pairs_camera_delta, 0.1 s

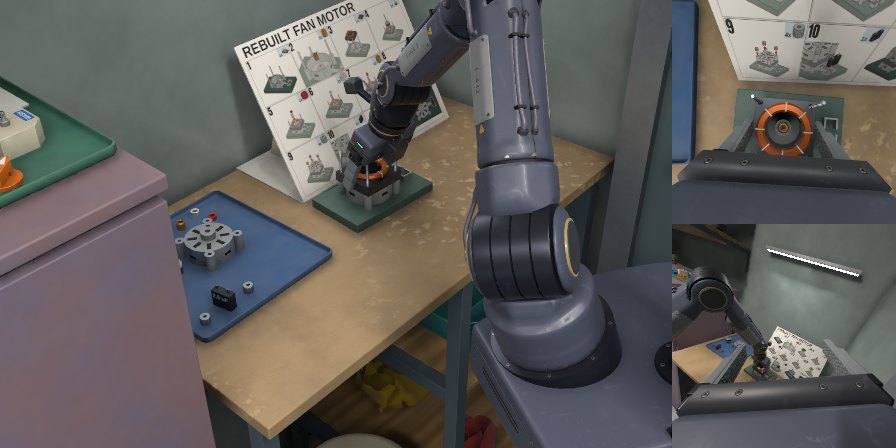R 449 -388 1149, -94 -9 33, 25 -84 48, 110. L 56 -92 1505, -23 58 78, 74 -42 53, 83. Base. Camera 857, -5 -82 -58

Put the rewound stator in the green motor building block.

R: position x=+0 y=+0 z=+0 | L: position x=+0 y=+0 z=+0 grip=+13 | base forward=+0 left=+0 turn_left=+0.0
